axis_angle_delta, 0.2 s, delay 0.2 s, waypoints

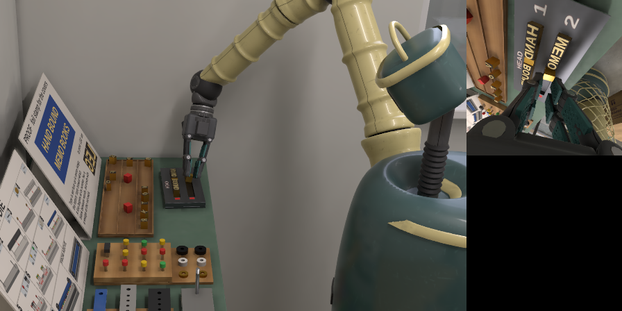R 603 -472 59, 2 50 -86, -92 -32 -21, 16. Base. Camera 214 1326 997, 14 -89 -43, -98 -18 5

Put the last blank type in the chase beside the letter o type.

position: -0.1 0.0 -0.5; rotation: 0.33 0.78 0.53 0.4; gripper: 0.0
base: 0.0 0.0 0.0
